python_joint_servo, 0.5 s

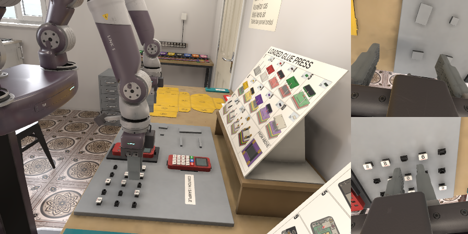R joints -1 28 29 103 1 19 0, 411 -182 907, 0 1 -100, -1 -100 -1, 24. L joints 5 19 33 104 1 23 -5, 403 217 944, 1 0 -100, 0 -100 0, 94. Torso joints 757. Base. Camera 502 -679 1274, 0 92 -39, 100 3 7
right.servo_j([-0.014, 0.493, 0.512, 1.801, 0.023, 0.335, -0.001])
right.gripper.move(0.024)
left.servo_j([0.086, 0.330, 0.578, 1.814, 0.009, 0.408, -0.095])
left.gripper.move(0.094)
torso.move(0.757)
base.move(0.000, 0.000, 0.000)

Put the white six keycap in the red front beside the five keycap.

right.servo_j([0.056, 0.566, 0.522, 1.742, -0.004, 0.309, -0.046])
left.servo_j([0.085, 0.329, 0.578, 1.814, 0.007, 0.407, -0.092])
